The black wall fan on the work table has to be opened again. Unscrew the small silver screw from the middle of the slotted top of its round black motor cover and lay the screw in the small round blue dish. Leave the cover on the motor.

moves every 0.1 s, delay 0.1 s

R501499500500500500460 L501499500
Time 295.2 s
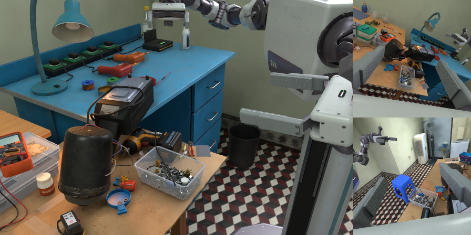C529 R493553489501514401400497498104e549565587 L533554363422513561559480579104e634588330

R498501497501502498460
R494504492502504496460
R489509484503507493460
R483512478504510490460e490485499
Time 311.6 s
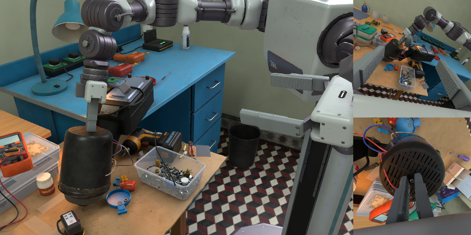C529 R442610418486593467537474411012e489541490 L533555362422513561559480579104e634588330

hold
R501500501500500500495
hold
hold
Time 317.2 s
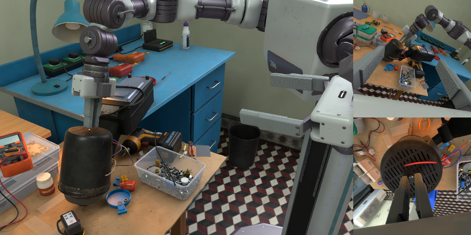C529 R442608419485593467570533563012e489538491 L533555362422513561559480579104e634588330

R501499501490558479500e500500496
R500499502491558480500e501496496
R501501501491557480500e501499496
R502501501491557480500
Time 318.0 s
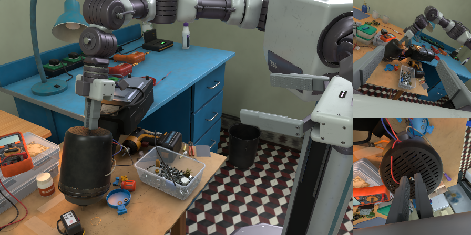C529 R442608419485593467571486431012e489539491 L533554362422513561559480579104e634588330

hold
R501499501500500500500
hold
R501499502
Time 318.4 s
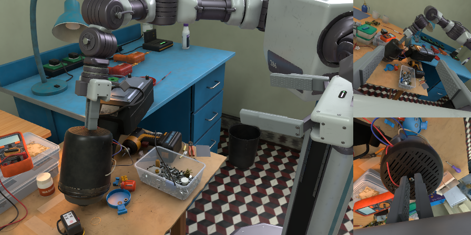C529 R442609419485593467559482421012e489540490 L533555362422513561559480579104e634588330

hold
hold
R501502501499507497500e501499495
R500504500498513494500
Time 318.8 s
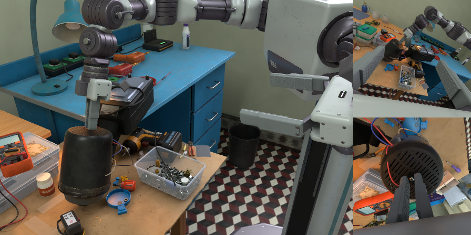C529 R442609419485593467559481421012e489539490 L533554362422513561559480579104e634588330

R500504500498511495500e501499495
R501502500499505498500e501497497
hold
hold
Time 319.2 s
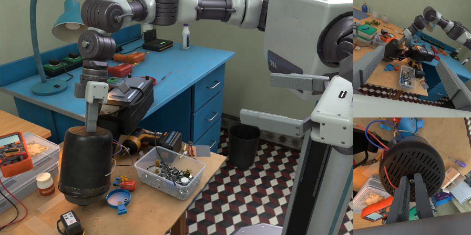C529 R441610418486593467548477415012e489539489 L533555362422513561559480579104e634588330

hold
R501499501500500500496
hold
hold
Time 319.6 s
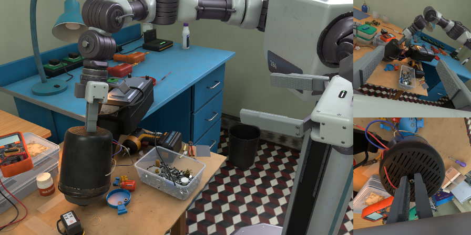C529 R441610418486593467547477415009e489539489 L533554362422513561559480579104e634588330

hold
R501499502500496502500
R501499502503478508497
R501499502506458515500
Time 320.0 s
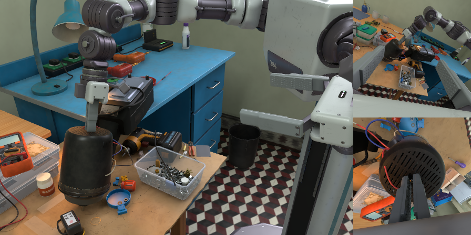C529 R441610418486593467552478417007e489539489 L533554362422513561559480579104e634588330

R502499502508446519500
R501499502508443520500
R501499502509443520500e503485496
R501499502509443520500
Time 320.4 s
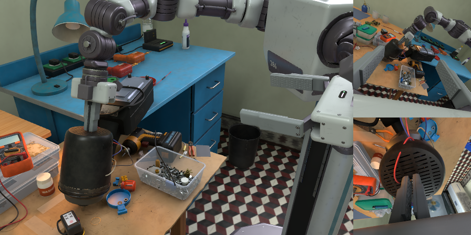C529 R441610419486593467596504471006e489535490 L533554362422513561559480579104e634588330

R502499501509442521500
R501498502508443521500
R501498502508443520500
R501498502509443520500e505485493
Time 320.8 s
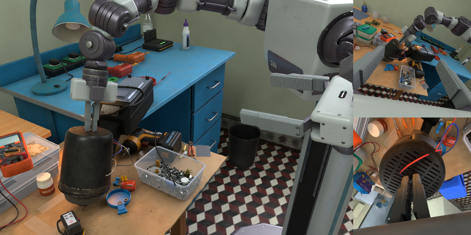C529 R441610418486593466577531556006e491528490 L533555362422513561559480579104e634588330

R501498502509443521500
R502498502509443521500
R502498502509443520500e503494495
R501498502509442520500
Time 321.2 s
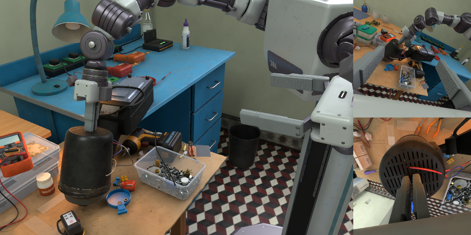C529 R442610418486593467515535592006e492523488 L533555362422513561559480579104e634588330

R500498502508443520500e500501497
R501499502508442521500e499503498
R502499502508443520500e499504498
R502499503509442520500e501500497
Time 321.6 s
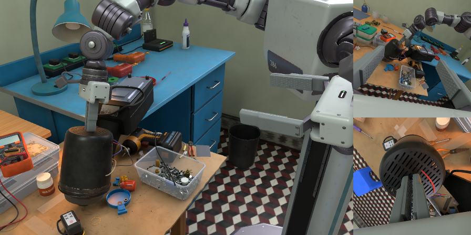C529 R442610418486593467430514570006e492522488 L533554362422513561559480579104e634588330

R501499503509443520500e501500497
R501499503509442521500e500502498
R501499503508442520500e499504498
R501499503509442520500e500503497
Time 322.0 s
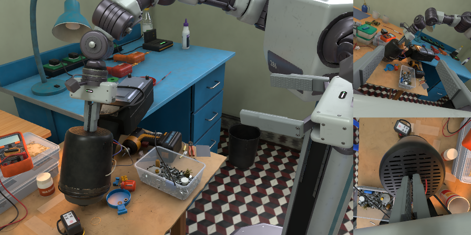C529 R441610418486593467401488509006e493522488 L533555362422513561559480579104e634588330

R501499503509443520500e500503497
R502499503509443521500
R501499503508443520500
R501498503508447519505
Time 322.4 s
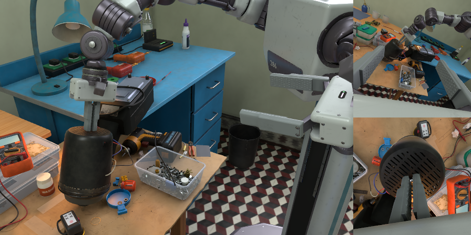C529 R441610418486593466438465430006e493521488 L533554362422513561559480579104e634588330

R501498503506464513500
R502499502503484506500
hold
R501499501500501499500
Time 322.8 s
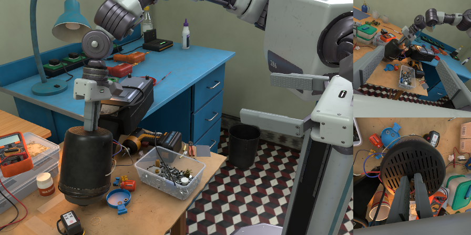C529 R442610419486593467468464412011e494518486 L533554362422513561559480579104e634588330

R501495502499508497500
R502491504497518494500
R502491504495534488500
R502495503493547483500
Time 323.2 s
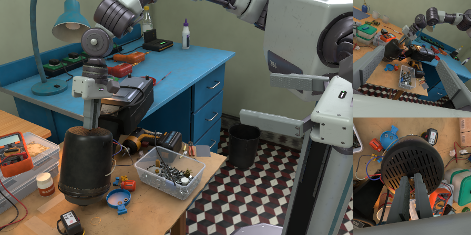C529 R442608420486593467445465424011e494518488 L533554362422513561559480579104e634588330

R501499501492555481500
R501501501491557480500
R501500501491558480500
R501499502491557480500
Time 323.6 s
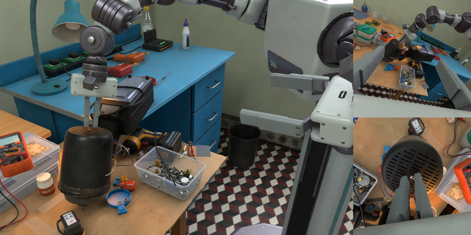C529 R442608419486593467405478479011e492522490 L533555362422513561559480579104e634588330

R501499502492557480500
R501499502491558480500
R502500501491557480500
R501500501491558479500
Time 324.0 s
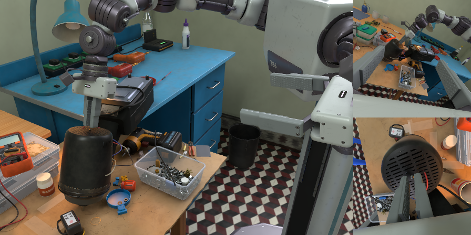C529 R442607420486593467416506554011e490528491 L533554362422513561559480579104e634588330

R501499501491558479500
R501499501492558479500
R502499501492557480500
R502499501492557480500
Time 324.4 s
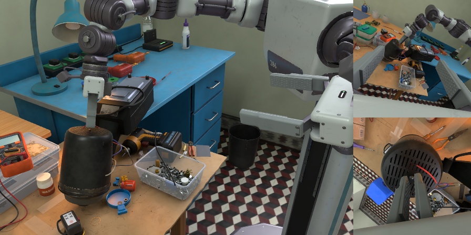C529 R442607420486593467483531594011e489534491 L533554362422513561559480579104e634588330

R501500501491558480500e500507497
R501500502491558480500e500502497
R501499502491558480500e500500497
R502498501491557480500e500501496
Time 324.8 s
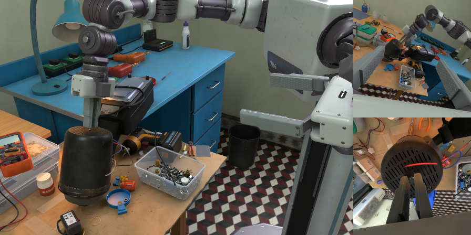C529 R442607419486593467569533564011e489537491 L533554362422513561559480579104e634588330

R502500502492557480500e501499496
R501499501491557480500e501498496
R501500501491558480500
R501501501491558479500e500505497
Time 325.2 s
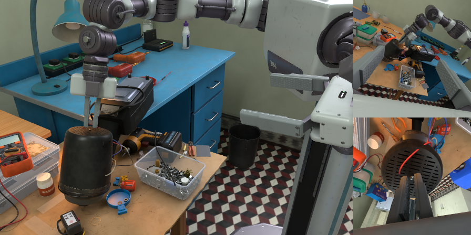C529 R442608419486593467599512492011e489537491 L533555362422513561559480579104e634588330

R501502501491558479500e500502496
R501501500492554481500
R502501501495536487500
R502500501
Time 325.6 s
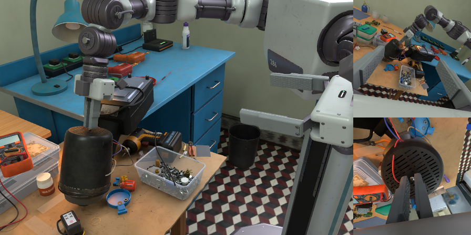C529 R442609419486593467571486431011e489539490 L533554362422513561559480579104e634588331

R501499501499503499500
hold
R501499502
R501500501499504499500e501497496
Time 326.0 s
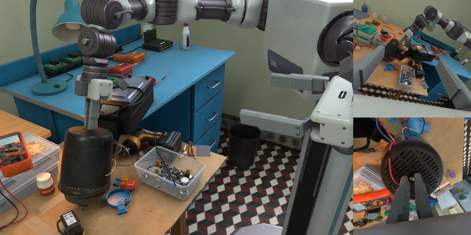C529 R442609419486593467569485429011e489539490 L533555362422513561559480579104e634588331

R500502500498511497500
R500503500498512496500e501499495
R501503500
hold
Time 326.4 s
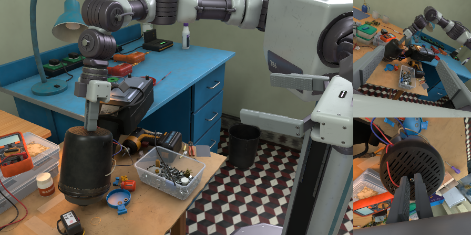C529 R441610419486593467559481422011e489539490 L533554362422513561559480579104e634588330

R501500501500501500500
hold
R501499501500500500496
hold
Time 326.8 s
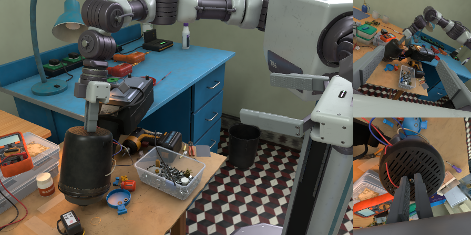C529 R441610418486593467558481421011e489539489 L533554362422513561559480579104e634588330

hold
hold
hold
R502499502500500500497
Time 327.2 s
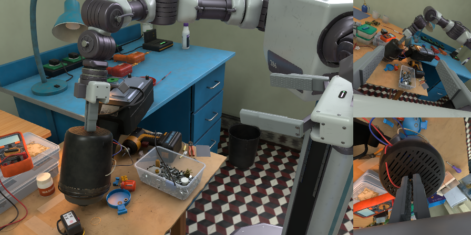C529 R441610418486593467559481421007e489539489 L533554362422513561559480579104e634588330

R502499502501489504500
R501499502504468512500
R501499502507451518500
R501499502509444520500
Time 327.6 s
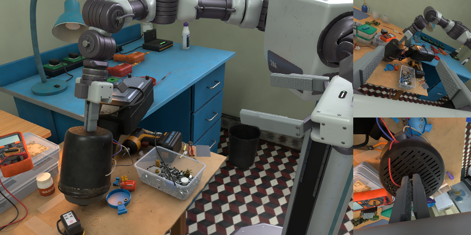C529 R441610418486593466584494447006e489537490 L533554362422513561559480579104e634588330

R502499502509444520500e503484496
R502499502509443520500
R501499502509443520500
R501499502509443521500
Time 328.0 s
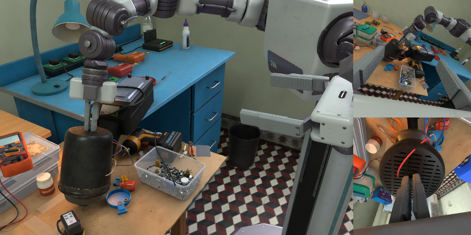C529 R441610418486593467598518511006e490532490 L533555362422513561559480579104e634588330

R501499502508443521500
R501499502508443520500
R501499502509444520500
R501499502509444520500e506484492
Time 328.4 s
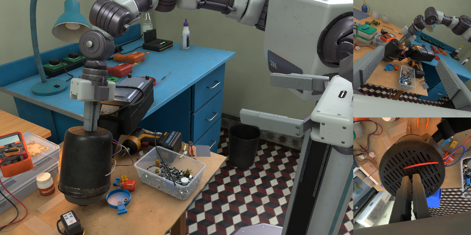C529 R441610418486593466545536582006e491526489 L533554362422513561559480579104e634588330

R502499502509443520500
R501499502508444520500e502495495
R501498502508443521500e500500498
R501498502508444520500e499504499
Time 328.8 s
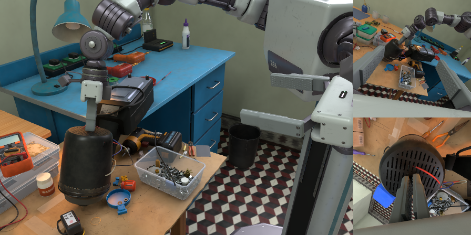C529 R441610419486593466466527590006e492522488 L533554362422513561559480579104e634588330

R501499501509443521500e500503497
R501499501509444520500
R501499501507455516500e501500497
R501497501503475509500
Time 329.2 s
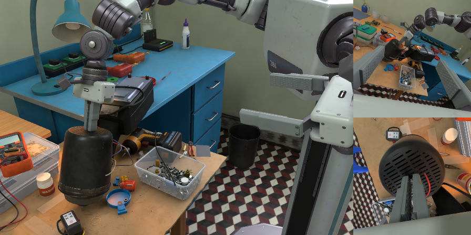C529 R441610419486593467413504550006e493522488 L533554362422513561559480579104e634588330

R502498502
R501496503
R501495503
R502494503
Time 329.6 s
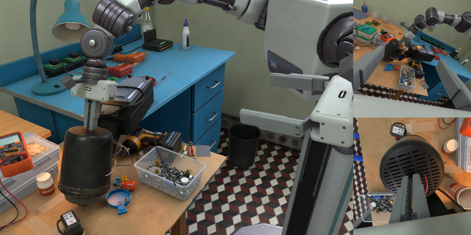C529 R441609419486593466407500537006e493522489 L533554362422513561559480579104e634588330

R502493503
R502492504
R502493504
R502494503
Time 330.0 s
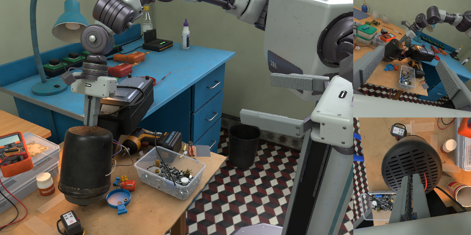C529 R442607420486593466407500538006e493520490 L533554362422513561559480579104e634588330

R502495502
hold
hold
hold
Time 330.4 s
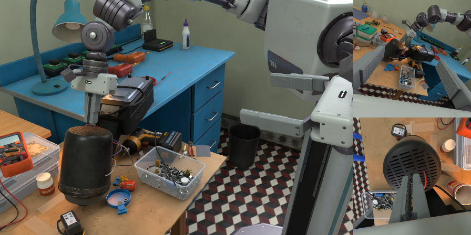C529 R442605420486593466407500538006e493519490 L533554362422513561559480579104e634588330

R502498501497501502500
R505496499494503505500e496503519
R510493497490505509500
R517493493487507511500
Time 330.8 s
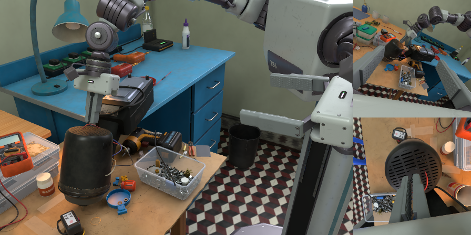C529 R444604419479590461409497541006e492519498 L533554362422513561559480578104e634588330

R521494490484508511500
R523497487483509510500
R523500486483510509500
R522504486483511508500
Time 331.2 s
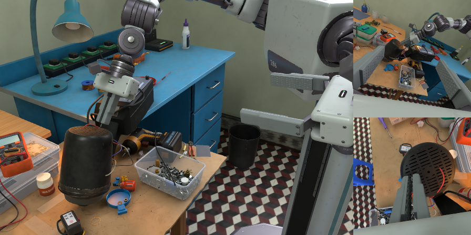C529 R452603414462575447415495553006e491523509 L533554362422513561559480579104e634588330

R520507487483511507500
R519510488483512506500
R516512489484513504500
R515515490484514503500
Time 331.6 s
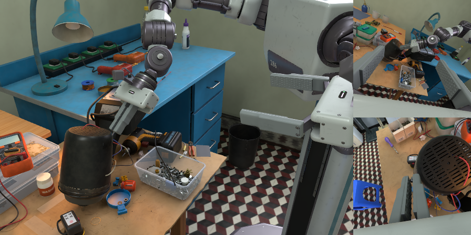C529 R459606410449561439424500565006e489530510 L533554362422513561559480579104e634588330

R512518491485515502500e496537485
R510520492485515501500
R508521493486516499500
R506523495488517498500
